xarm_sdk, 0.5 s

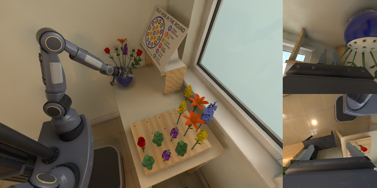R 282 -376 409, 0 0 -100, 0 100 0, 110. L 489 450 133, 65 35 -67, -54 83 -9, 21. Base. Camera 458 -298 806, 8 63 -77, 98 -20 -6
right.set_servo_cartesian([282.3, -376.3, 409.0, -180.0, -0.1, -180.0])
right.set_gripper_position(850)
left.set_servo_cartesian([489.3, 449.7, 132.7, -172.3, 47.5, -141.2])
left.set_gripper_position(159)
base.move(0.0, 0.0, 0.0)

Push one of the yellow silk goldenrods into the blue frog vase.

right.set_servo_cartesian([282.3, -376.4, 408.9, -180.1, -0.1, -180.0])
left.set_servo_cartesian([548.5, 337.4, 110.8, -173.2, 50.7, -155.7])
